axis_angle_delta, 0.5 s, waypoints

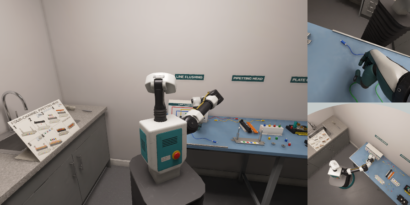R 327 -567 77, -3 -34 -94, -70 68 -22, 6, tips 18 32 106, 18 62 108, 6 44 74, -10 40 66, -21 39 59. Base. Camera -608 330 746, 85 -40 -34, -42 -91 0

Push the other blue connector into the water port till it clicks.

position: 0.0 0.0 0.0; gripper: 0.6; thumb: 0.0 0.0 0.0; index: 0.0 0.0 0.0; middle: 0.0 0.0 0.0; ring: 0.0 0.1 0.0; little: 0.1 0.0 -0.1
base: 6.3 4.7 -9.2
